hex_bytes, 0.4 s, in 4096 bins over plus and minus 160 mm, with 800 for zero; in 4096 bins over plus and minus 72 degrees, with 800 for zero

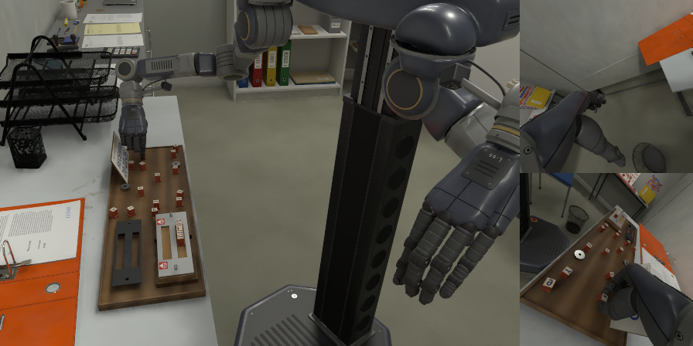R -323 684 1172, 0 100 0, 21 0 -98, 3, tips 15 32 125, 16 58 126, 6 44 74, -10 40 66, -21 39 60. L 214 349 385, 0 100 0, 80 0 60, 96, tips 15 12 123, 21 -106 124, 4 -106 125, -13 -107 122, -28 -104 102. Base. Camera 1461, 2 54 84, 100 -4 0

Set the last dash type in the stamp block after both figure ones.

80480D6D280180280EFFF80B84C7F28067C27F17FD8007CE8018077C68037FA7DA800800800800800800000800800800800800800800800800800800800800800800800800800
